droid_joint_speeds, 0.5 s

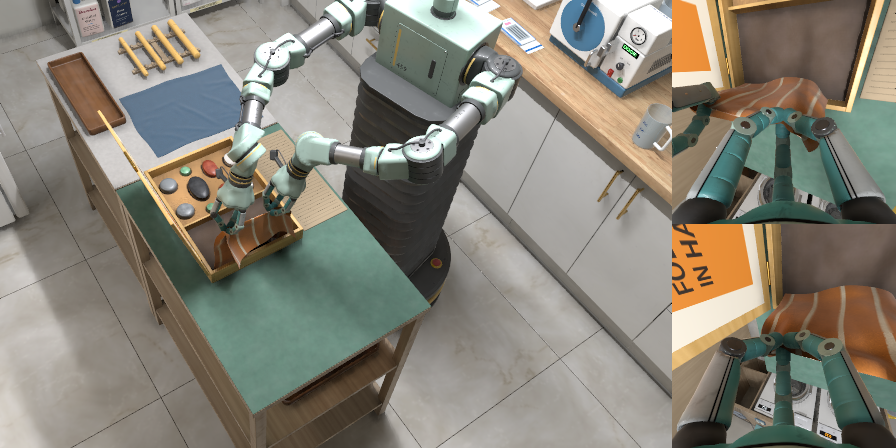R joints 86 11 -98 48 -120 74 66, 732 -104 183, 36 5 -93, -67 71 -23, 1, tips 0 -10 145, 7 3 144, -8 3 144. L joints 90 7 -104 80 -123 68 -104, 602 -67 184, 33 -23 -92, -92 -29 -26, 0, tips 0 6 148, 6 -3 148, -8 -7 149. Torso joints 494. Base. Camera 1388 669 1604, -49 -33 -81, -65 76 9

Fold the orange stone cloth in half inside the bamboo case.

[0.04, -0.02, -0.01, 0.05, -0.02, 0.04, 0.06, 1.00, 0.000, 0.000, 0.000, 0.000, 0.000, 0.000, 0.000, 0.000, 0.000, 0.04, 0.06, 0.01, 0.06, 0.03, 0.02, -0.02, 0.87, 0.000, 0.000, 0.000, 0.000, 0.000, 0.000, 0.000, 0.000, 0.000, 0.000, 0.000, 0.000, 0.000]
